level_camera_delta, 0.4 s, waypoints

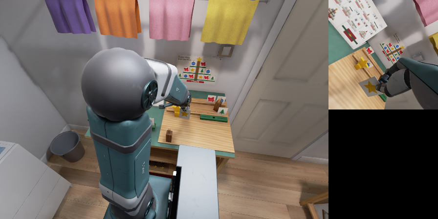R 108 567 532, 25 97 3, 15 -7 99, 0, tips 17 41 124, 21 51 126, 3 51 125. Base. Head -80 47. Camera 1650, 0 73 68, 100 0 0

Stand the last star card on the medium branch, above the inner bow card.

R500500500500500500500t499516493i499489495m501495497 B537500500
